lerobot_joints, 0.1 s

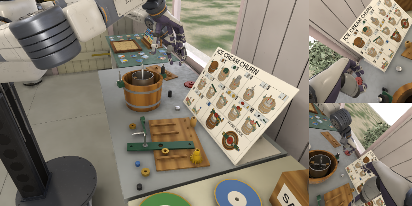R joints 106 48 -89 95 95 -66 12, 600 -170 1112, 0 0 -100, 80 60 0, 96, tips 15 -12 123, 21 106 124, 4 106 125, -13 107 122, -28 104 102. L joints 99 20 -108 72 76 -49 44, 711 50 963, 3 2 -100, -95 31 -2, 27, tips 15 -26 124, 24 -68 125, 6 -68 125, -10 -41 66, -22 -39 60. Torso joints 667. Base. Camera 431 -895 1341, 15 83 -53, 98 -18 0
{"right_j1.pos": 106.2, "right_j2.pos": 47.9, "right_j3.pos": -88.9, "right_j4.pos": 94.6, "right_j5.pos": 94.8, "right_j6.pos": -65.9, "right_j7.pos": 11.8, "right_grip.pos": 100, "right_thumb_x.pos": 15.0, "right_thumb_y.pos": -12.1, "right_thumb_z.pos": 123.1, "right_index_x.pos": 21.1, "right_index_y.pos": 105.7, "right_index_z.pos": 124.2, "right_middle_x.pos": 4.0, "right_middle_y.pos": 106.4, "right_middle_z.pos": 125.3, "right_ring_x.pos": -12.5, "right_ring_y.pos": 106.7, "right_ring_z.pos": 121.6, "right_little_x.pos": -28.1, "right_little_y.pos": 104.4, "right_little_z.pos": 102.2, "left_j1.pos": 99.0, "left_j2.pos": 19.6, "left_j3.pos": -107.6, "left_j4.pos": 72.2, "left_j5.pos": 75.6, "left_j6.pos": -49.1, "left_j7.pos": 43.7, "left_grip.pos": 29, "left_thumb_x.pos": 15.0, "left_thumb_y.pos": -25.9, "left_thumb_z.pos": 124.3, "left_index_x.pos": 24.0, "left_index_y.pos": -68.2, "left_index_z.pos": 125.1, "left_middle_x.pos": 6.4, "left_middle_y.pos": -68.4, "left_middle_z.pos": 125.4, "left_ring_x.pos": -10.2, "left_ring_y.pos": -40.6, "left_ring_z.pos": 66.1, "left_little_x.pos": -21.5, "left_little_y.pos": -38.9, "left_little_z.pos": 59.7, "t1.pos": 667.5, "forward.pos": 0.0, "left.pos": 0.0, "turn_left.pos": 0.0}

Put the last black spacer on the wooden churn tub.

{"right_j1.pos": 106.2, "right_j2.pos": 47.9, "right_j3.pos": -88.9, "right_j4.pos": 94.6, "right_j5.pos": 94.8, "right_j6.pos": -65.9, "right_j7.pos": 11.8, "right_grip.pos": 100, "right_thumb_x.pos": 14.9, "right_thumb_y.pos": -12.0, "right_thumb_z.pos": 123.1, "right_index_x.pos": 21.1, "right_index_y.pos": 105.6, "right_index_z.pos": 124.3, "right_middle_x.pos": 3.9, "right_middle_y.pos": 106.3, "right_middle_z.pos": 125.3, "right_ring_x.pos": -12.6, "right_ring_y.pos": 106.7, "right_ring_z.pos": 121.6, "right_little_x.pos": -28.2, "right_little_y.pos": 104.3, "right_little_z.pos": 102.2, "left_j1.pos": 90.5, "left_j2.pos": 21.1, "left_j3.pos": -102.3, "left_j4.pos": 65.6, "left_j5.pos": 88.1, "left_j6.pos": -41.6, "left_j7.pos": 9.9, "left_grip.pos": 29, "left_thumb_x.pos": 15.2, "left_thumb_y.pos": -25.7, "left_thumb_z.pos": 124.3, "left_index_x.pos": 23.9, "left_index_y.pos": -67.9, "left_index_z.pos": 125.1, "left_middle_x.pos": 6.4, "left_middle_y.pos": -68.7, "left_middle_z.pos": 125.4, "left_ring_x.pos": -10.3, "left_ring_y.pos": -40.6, "left_ring_z.pos": 65.5, "left_little_x.pos": -21.2, "left_little_y.pos": -39.0, "left_little_z.pos": 59.7, "t1.pos": 667.5, "forward.pos": 0.1, "left.pos": 0.0, "turn_left.pos": 0.0}
